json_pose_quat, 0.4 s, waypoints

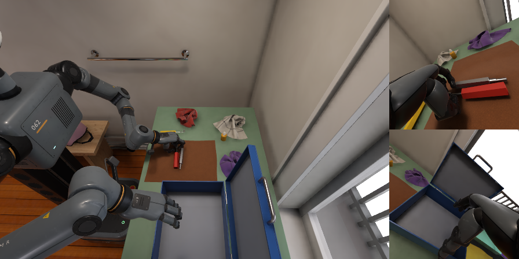R 538 -279 259, 0 0 -100, 100 0 0, 96, tips 17 -13 122, 29 106 123, 6 107 125, -18 107 121. L 531 110 15, 25 1 -97, -84 -50 -22, 7, tips 17 -29 108, 25 -62 108, 6 -44 75, -13 -40 67. Base. Camera 666 -450 825, -5 65 -76, 100 5 -2
{"right": {"position": [0.538, -0.279, 0.259], "rotation": [0.000, -0.707, -0.707, 0.000], "gripper": 0.096, "thumb": [0.017, -0.013, 0.122], "index": [0.029, 0.106, 0.123], "middle": [0.006, 0.107, 0.125], "ring": [-0.018, 0.107, 0.121]}, "left": {"position": [0.531, 0.110, 0.015], "rotation": [0.067, -0.859, 0.496, -0.109], "gripper": 0.007, "thumb": [0.017, -0.029, 0.108], "index": [0.025, -0.062, 0.108], "middle": [0.006, -0.044, 0.075], "ring": [-0.013, -0.040, 0.067]}, "base": [0.000, 0.000, 0.000]}

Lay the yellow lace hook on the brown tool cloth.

{"left": {"position": [0.530, 0.112, 0.044], "rotation": [0.063, -0.857, 0.500, -0.109], "index": [0.026, -0.063, 0.108], "middle": [0.006, -0.044, 0.074], "ring": [-0.013, -0.040, 0.066]}}
